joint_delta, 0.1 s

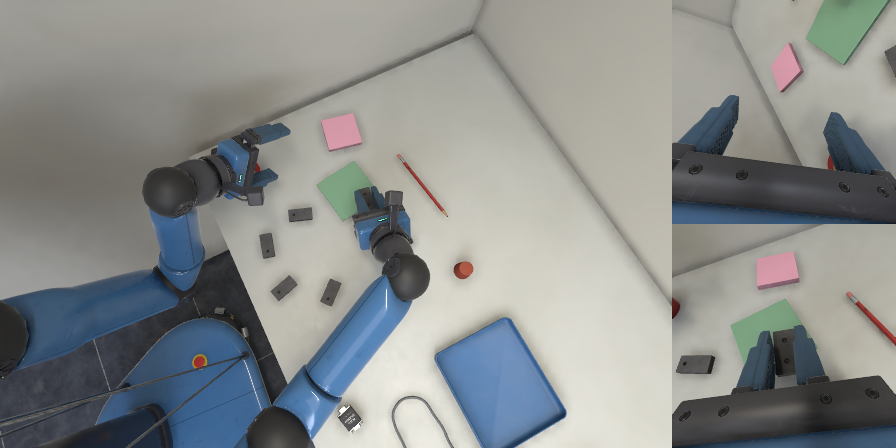R joints -28 58 48 45 -72 125, 669 274 59, 11 82 -56, 99 -13 0, 24. L joints 23 21 140 2 -106 98, 528 401 123, 77 29 -57, -47 -35 -81, 94. Torso joints 424. Camera 505 45 817, 11 25 -96, 92 -38 0

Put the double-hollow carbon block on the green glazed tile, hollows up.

R462485505466552544494
